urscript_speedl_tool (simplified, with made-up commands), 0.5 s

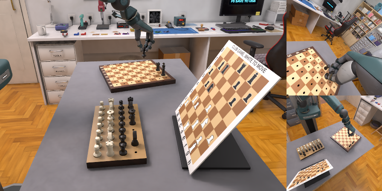R 3 284 1012, 0 100 0, 88 0 47, 6, tips 15 37 125, 24 57 126, 7 58 125. Camera 1274, 0 46 89, 100 0 0

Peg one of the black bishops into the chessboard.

speedl(in_tool([0.172, 0.108, 0.073, 0.00, 0.00, -0.23]), a=5)
rq_move(255)
set_thumb([0.000, 0.000, 0.000])
set_index([0.000, 0.000, 0.000])
set_middle([0.000, 0.000, 0.000])
